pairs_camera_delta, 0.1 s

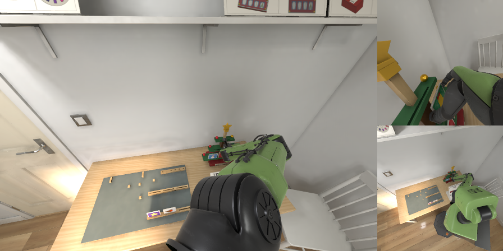R 301 139 913, -11 -1 99, 99 -6 10, 44, tips 15 6 125, 15 86 125, 6 45 63, -10 44 56. Base. Head -60 39. Camera 880, 0 -78 -63

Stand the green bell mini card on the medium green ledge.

position x=+0 y=+0 z=+0 grip=+3 thumb thumb_x=+0 thumb_y=-3 thumb_z=+0 index index_x=+0 index_y=+3 index_z=+0 middle middle_x=+0 middle_y=+0 middle_z=+0 ring ring_x=+0 ring_y=+0 ring_z=+0 | base forward=+0 left=+0 turn_left=+0.0 | head pan=+0.1 tilt=+0.0
